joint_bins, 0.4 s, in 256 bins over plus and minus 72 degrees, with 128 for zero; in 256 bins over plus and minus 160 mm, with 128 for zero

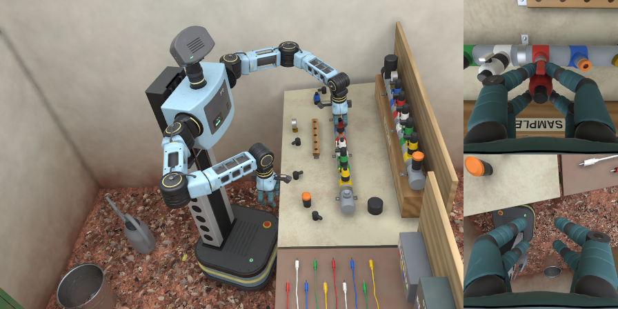R joints 100 68 -101 121 -88 86 -43, 406 -252 216, 0 0 -100, 12 -99 0, 35, tips 18 -25 131, 19 26 131, -19 25 131, -19 -25 131. L joints 78 48 -84 84 -98 86 143, 537 268 158, 1 0 -100, -30 95 0, 6, tips 20 11 129, 19 -12 130, -19 -8 129, -19 8 130. Torso joints 732. Base. Camera 902 -1130 1380, -42 61 -67, 89 40 -20

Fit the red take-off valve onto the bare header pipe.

128 128 128 128 128 128 128 79 128 128 128 128 128 128 128 128 128 128 128 128 125 127 128 126 128 125 126 0 128 128 128 128 128 128 128 128 128 128 128 128 128 128 128 128
